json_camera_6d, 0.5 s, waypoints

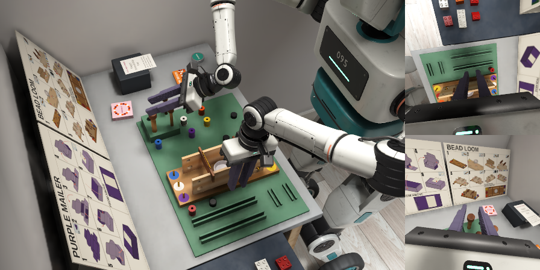R -153 -89 1306, -86 28 42, 5 -77 63, 37. L 91 126 1131, -14 67 73, -91 21 -36, 22. Base. Camera 1114, 0 -63 -78
{"right": {"position": [-0.153, -0.089, 1.306], "rotation": [-0.501, -0.567, -0.654, 0.051, -0.774, 0.631], "gripper": 0.037}, "left": {"position": [0.091, 0.126, 1.131], "rotation": [0.397, 0.712, -0.579, -0.907, 0.209, -0.365], "gripper": 0.022}, "base": [0.000, 0.000, 0.000]}

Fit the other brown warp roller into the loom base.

{"right": {"position": [-0.153, -0.069, 1.331], "rotation": [-0.500, -0.558, -0.663, 0.042, -0.780, 0.624], "gripper": 0.037}, "left": {"position": [0.091, 0.126, 1.131], "rotation": [0.397, 0.712, -0.579, -0.907, 0.209, -0.365], "gripper": 0.022}, "base": [0.000, 0.000, 0.000]}
